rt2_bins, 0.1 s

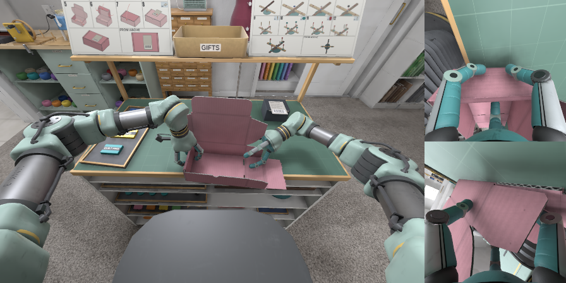R 501 -136 51, -34 85 -41, -93 -38 -1, 87, tips 0 -52 147, 40 31 147, -45 26 146. L 502 95 34, 5 -9 -99, 92 40 1, 41, tips 0 29 146, 24 -14 146, -25 -14 146. Base. Head 0 46. Camera 102 1 545, 69 0 -72, 0 -100 0

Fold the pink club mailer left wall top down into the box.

0 128 128 128 128 128 128 50 128 128 128 128 128 128 128 128 128 126 128 142 128 128 128 181 128 128 128 128 128 128 128 128 128 128 128 128 128 128
